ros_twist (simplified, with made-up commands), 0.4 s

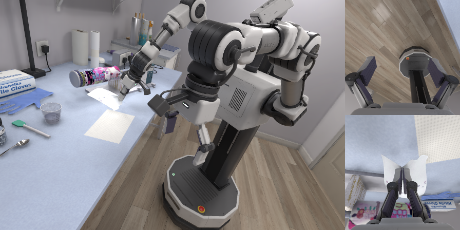R 575 -294 66, 21 -32 -92, 82 57 -1, 1. L 680 249 233, 0 0 -100, 0 -100 0, 96. Camera 931 453 485, -61 -63 -49, -78 58 23

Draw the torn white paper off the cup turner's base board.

right_twist: {linear: {x: 0.046, y: 0.138, z: 0.081}, angular: {x: 0.23, y: 0.11, z: 0.65}}
right_gripper: {position: 0.000}
left_twist: {linear: {x: -0.001, y: 0.001, z: 0.000}, angular: {x: 0.00, y: 0.00, z: 0.00}}
left_gripper: {position: 0.096}
